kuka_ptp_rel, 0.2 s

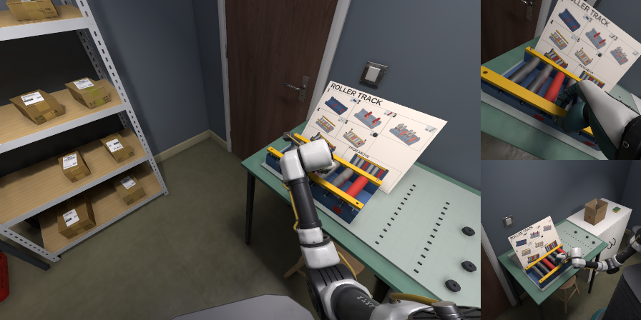R joints 18 10 104 -19 -93 56, 495 -360 109, 15 5 -99, 51 -86 4, 18, tips 15 30 125, 23 63 125, 7 63 126, -10 43 56, -22 41 51. Torso joints 448. Base. Camera 71 -21 653, 69 -14 -71, -20 -98 0

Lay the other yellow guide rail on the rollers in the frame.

PTP_REL {A1 -0.21, A2 0.10, A3 -0.09, A4 0.10, A5 0.26, A6 0.16}
GRIP(2.7)
